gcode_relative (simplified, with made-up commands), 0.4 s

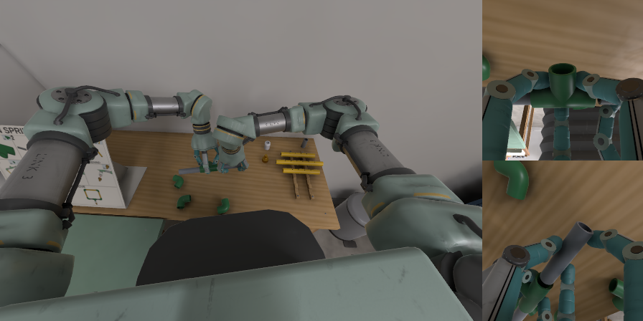R 475 -19 83, 26 -1 -97, -97 -2 -26, 36, tips 0 -9 148, 26 23 147, -26 23 147. L 478 75 74, -36 0 -93, 46 -87 -18, 30, tips 0 22 145, 17 -11 146, -22 -14 146. Base. Head -7 53. Camera 101 -9 598, 60 -7 -80, -12 -99 0

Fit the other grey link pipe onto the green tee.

T1 G91 G1 X0.3 Y1.8 Z0.6 A0.0 B0.1 C0.5 S20.3
T2 G91 G1 X0.0 Y0.0 Z0.0 A0.0 B0.0 C0.0 S14.7
